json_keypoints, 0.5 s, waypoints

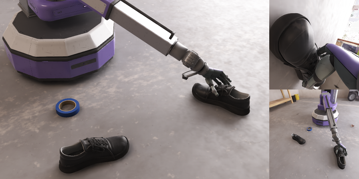R 786 502 60, 80 12 -59, -34 90 -28, 93, tips 15 -8 122, 21 102 119, 4 103 123, -12 104 119, -28 100 99. Camera 1716 -549 1109, -68 41 -61, 52 86 0
{"arm": {"points": [690.4, 487.4, 130.8, 805.7, 451.4, 75.9, 767.0, 553.0, 44.6], "thumb": [14.8, -8.2, 122.0], "index": [21.3, 102.4, 119.4], "middle": [4.0, 103.1, 122.9], "ring": [-12.5, 104.0, 119.5], "little": [-28.4, 100.4, 99.1]}}

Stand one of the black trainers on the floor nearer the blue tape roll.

{"arm": {"points": [690.6, 487.9, 125.1, 803.9, 457.2, 68.5, 769.1, 548.3, 40.4], "thumb": [14.9, 0.6, 122.0], "index": [21.2, 94.5, 121.5], "middle": [4.0, 94.2, 122.9], "ring": [-12.5, 95.1, 119.5], "little": [-28.4, 94.1, 102.2]}}
